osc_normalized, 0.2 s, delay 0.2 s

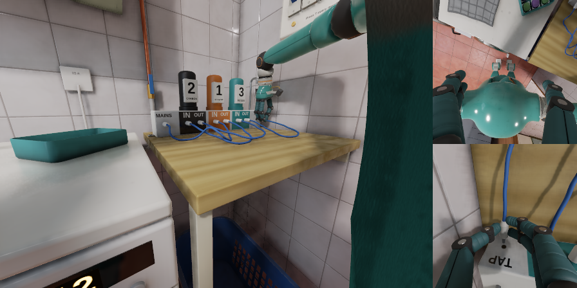R 384 -760 903, 2 -22 -97, 29 94 -21, 7, tips 0 -14 144, 12 9 146, -12 11 146. L 304 -5 1259, 0 0 -100, 0 -100 0, 126, tips 0 75 145, 12 -74 147, -12 -74 147. Base. Camera 150 -75 947, 58 -78 -24, -80 -60 0

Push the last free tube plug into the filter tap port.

[0.015, -0.004, 0.000, 0.000, 0.000, 0.007, 1.00, 0.000, 0.000, 0.000, 0.000, 0.000, 0.000, 0.000, 0.000, 0.000, 0.000, 0.000, 0.000, 0.000, 0.000, 0.000, -1.00, 0.000, 0.000, 0.000, 0.000, 0.000, 0.000, 0.000, 0.000, 0.000, 0.000, 0.000, 0.000]
